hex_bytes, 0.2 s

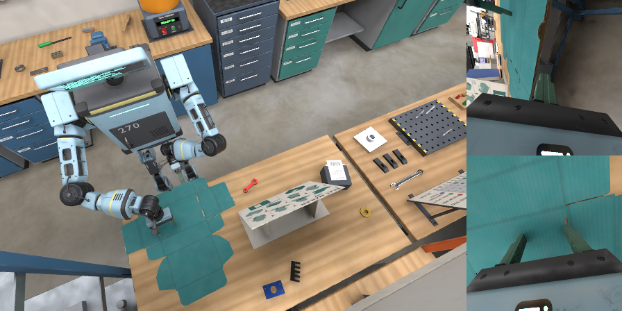R -372 1134 243, 11 97 -23, -91 1 -41, 76. L -323 1166 489, 36 51 -78, -20 86 47, 0. Base. Camera 1151, -3 87 49, 100 4 0

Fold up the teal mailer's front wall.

7F28098328008008004F880A7428398287F07FFFFF800800800
